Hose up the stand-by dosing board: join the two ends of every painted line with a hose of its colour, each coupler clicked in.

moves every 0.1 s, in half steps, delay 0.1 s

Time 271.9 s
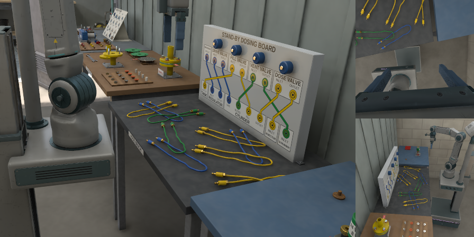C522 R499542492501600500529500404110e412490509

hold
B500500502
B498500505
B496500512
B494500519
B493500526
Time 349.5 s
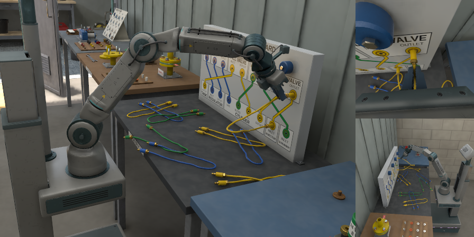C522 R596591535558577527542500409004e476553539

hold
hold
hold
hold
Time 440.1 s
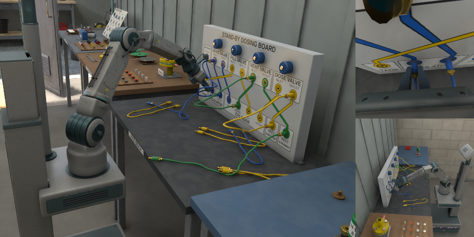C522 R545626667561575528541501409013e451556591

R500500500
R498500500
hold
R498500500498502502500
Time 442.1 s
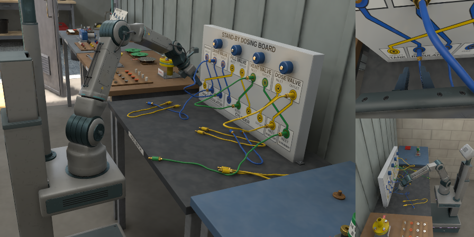C522 R527618667558576530546500411024e439548583

R404530518497476505500
R413540490496476503500
R428548461498478502500
R454562450498484502500
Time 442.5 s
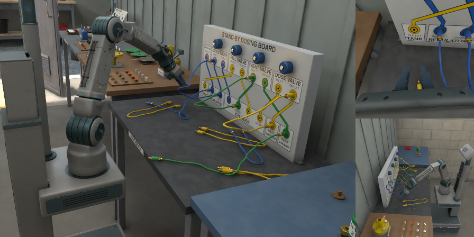C522 R509625668551577537559499420024e434544577

R474574460498490502500
R486568480498494502500
R494538491
hold
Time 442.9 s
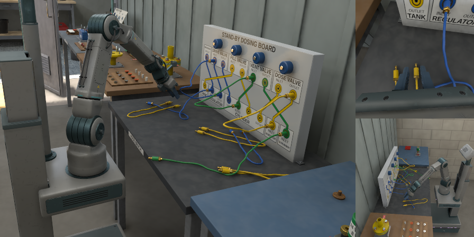C522 R504637662548578540565500424024e434544577

hold
hold
hold
hold
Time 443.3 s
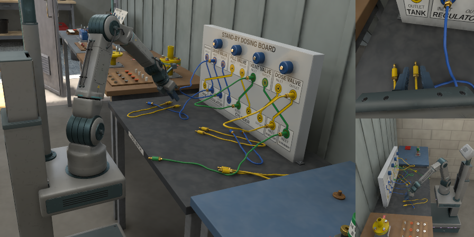C522 R504638661547578540565500424024e434544577

R502520500500504500500
R504540499502508500500
R500550500
R500540500
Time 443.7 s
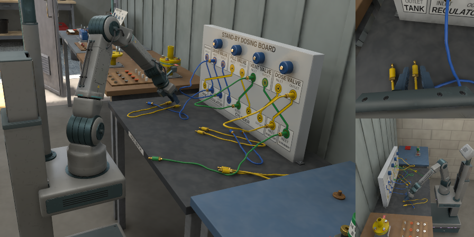C522 R504643661549578539562501422024e433546580

R500526498
R500514500
hold
hold
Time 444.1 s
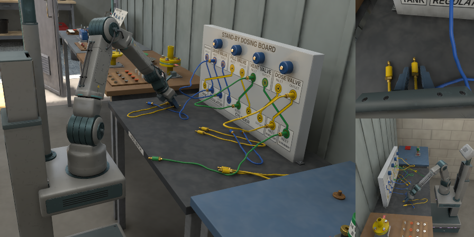C522 R504648661549578539562501422024e432548585

R500500500498500500475
hold
hold
hold
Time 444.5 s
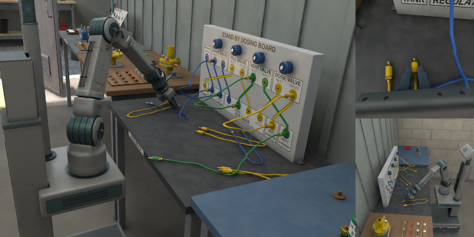C522 R504648661549578539562500422013e432548585

R500494500
R500460502
R497422505
R486398511502504500500
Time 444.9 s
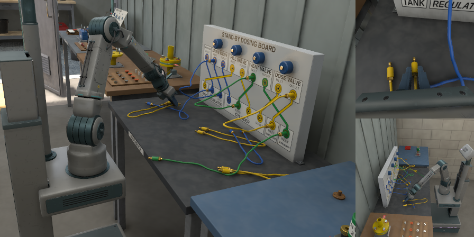C522 R504643662549578539562500422013e432547583

R473396519502506498500
R459402530500508498500
R456408537500512498500
R480430546500518500500
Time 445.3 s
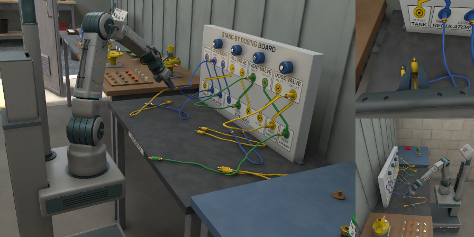C522 R498623666551578537559500419013e429543574

R518458552502522498500
R562502539502520498500
R588536524502516498500
R601550516502512500500
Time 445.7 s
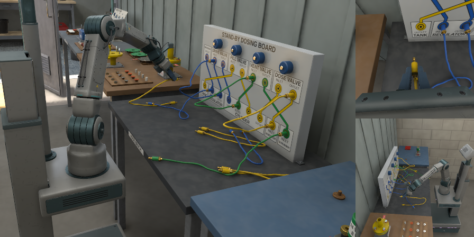C522 R503617674556577530547500412013e428546582

R599546520502508500500
R593534528
R585522529500502500500
R555512520500502500500
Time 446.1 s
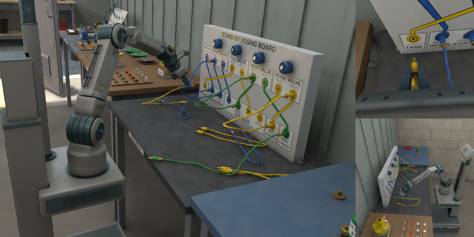C522 R523626679558577527542500409013e438554593

hold
hold
hold
hold
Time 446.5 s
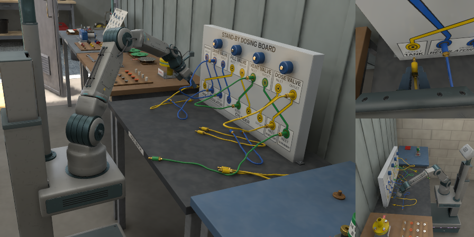C522 R527627680558577527542500409013e443558597

hold
hold
hold
hold
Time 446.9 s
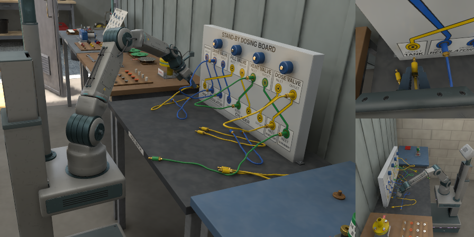C522 R527627680558577527542500409013e443558597

R516496509502500498500
R532494517503498495500
R538498517501498496500
R531498515
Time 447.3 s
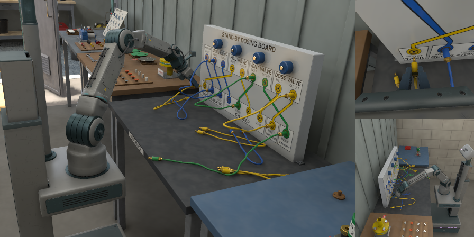C522 R531626683559575528542500409013e444560598

R527500513502500498500
R529500515503500495500
R532498517505500493500
R538498519504498491500
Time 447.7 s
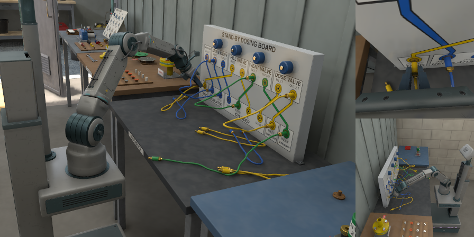C522 R536626685560575528542500409013e448563600

R534498518504498491500
R527498515
R505500503504498497500
R491500496501498504500
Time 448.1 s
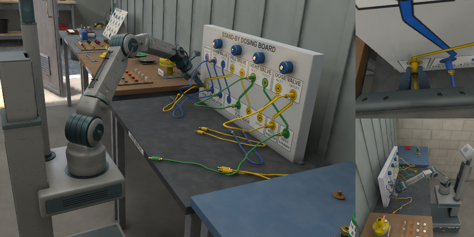C522 R537626685562574527541499409013e449565602

R491500496
R496500499
hold
R498500498
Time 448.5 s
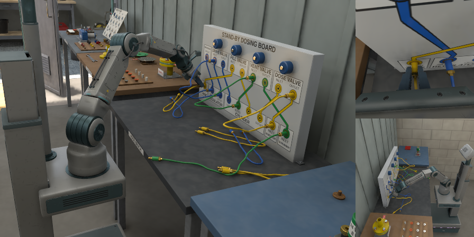C522 R537626685560575528542500409013e449563601

R496500499
hold
hold
R496500499498500502511
hold
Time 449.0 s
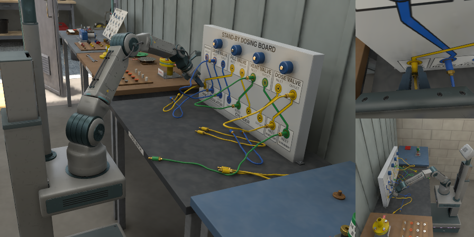C522 R537626685560575528542500409013e449564601

hold
R500500498500500500500
R487486494500494500500
R460462483500484500500
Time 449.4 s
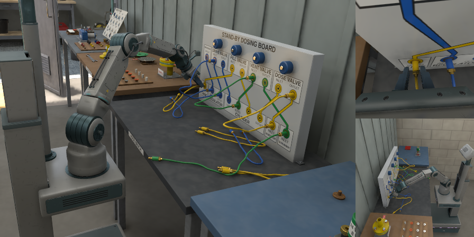C522 R536626685560575528542500409024e449564601

R438448483500474500500
R432456496498466502500
R440476515497460505500
R448490526497458505500
